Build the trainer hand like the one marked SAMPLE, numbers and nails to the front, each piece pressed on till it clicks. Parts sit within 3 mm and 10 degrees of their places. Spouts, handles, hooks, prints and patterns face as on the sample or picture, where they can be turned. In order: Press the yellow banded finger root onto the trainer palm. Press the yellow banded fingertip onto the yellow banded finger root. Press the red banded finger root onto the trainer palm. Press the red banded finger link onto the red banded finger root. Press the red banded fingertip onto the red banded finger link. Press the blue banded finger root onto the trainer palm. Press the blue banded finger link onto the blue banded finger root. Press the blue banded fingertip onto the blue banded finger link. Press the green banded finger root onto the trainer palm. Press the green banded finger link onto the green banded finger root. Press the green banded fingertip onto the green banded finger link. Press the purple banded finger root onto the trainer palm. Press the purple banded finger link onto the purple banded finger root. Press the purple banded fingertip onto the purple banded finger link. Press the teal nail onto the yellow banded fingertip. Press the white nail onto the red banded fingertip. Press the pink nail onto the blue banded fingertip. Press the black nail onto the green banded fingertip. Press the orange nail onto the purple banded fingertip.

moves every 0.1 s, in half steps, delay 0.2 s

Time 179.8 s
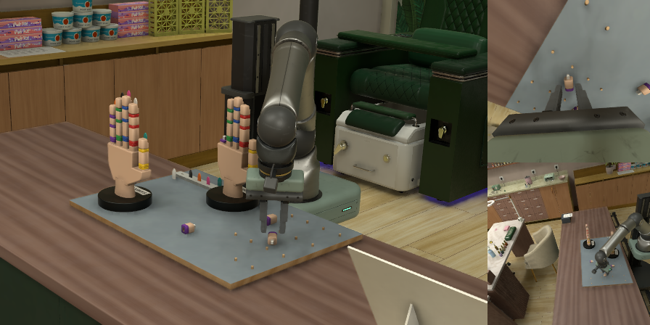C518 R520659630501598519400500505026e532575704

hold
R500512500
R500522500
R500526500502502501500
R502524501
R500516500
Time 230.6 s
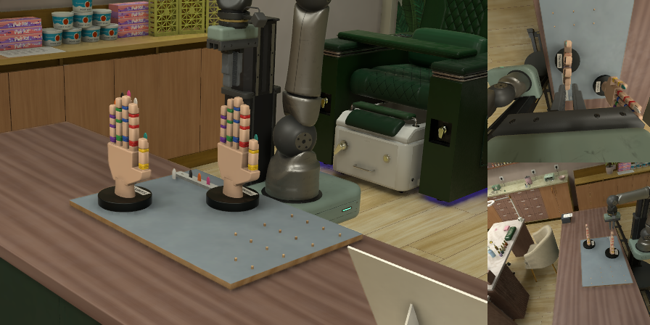C518 R495599690499600499428499430012e546552764

R444556561502490501500
R444560558502490501500
R448564556500490500500
R450570553500490500500
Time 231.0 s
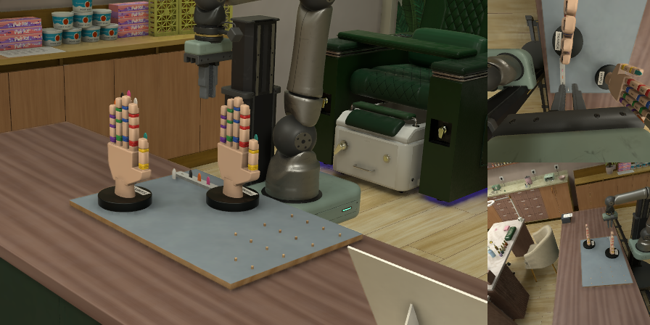C518 R481610704499600499434499425012e548552767

R454574548500490500500
R458578546502490501500
R464584541502492501500
R469588531500496500500
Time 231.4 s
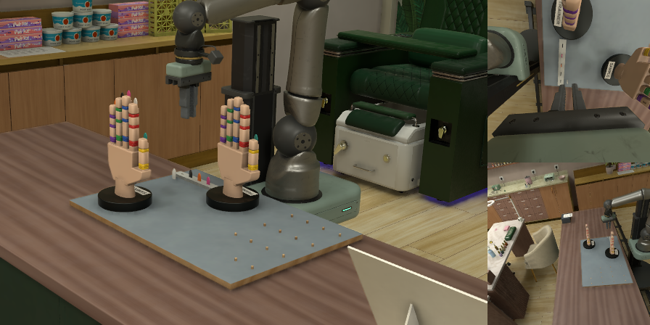C518 R470625716500600499440499420012e544552766

R477588523500498500500
R486584515
R494564508
R498540503
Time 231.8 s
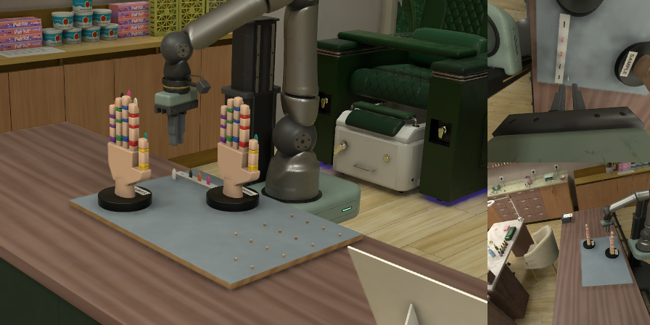C518 R463645724500600500444500417012e536552764

R499520502
hold
hold
R501500498
